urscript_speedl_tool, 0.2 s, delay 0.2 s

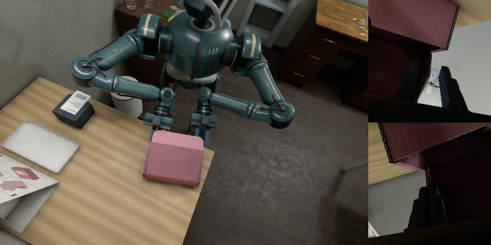R -41 718 301, -18 41 -89, 97 -10 -24, 2. L 155 727 322, -7 41 -91, 100 7 -4, 29. Base. Camera 1632, 10 86 50, 99 -12 0

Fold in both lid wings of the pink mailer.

speedl(in_tool([0.000, 0.000, 0.000, 0.00, 0.00, 0.00]), a=5) # right
rq_move(246) # right
speedl(in_tool([-0.002, 0.182, 0.016, -0.37, 0.61, 0.84]), a=5) # left
rq_move(54) # left
set_base([0.000, 0.000, 0.00])
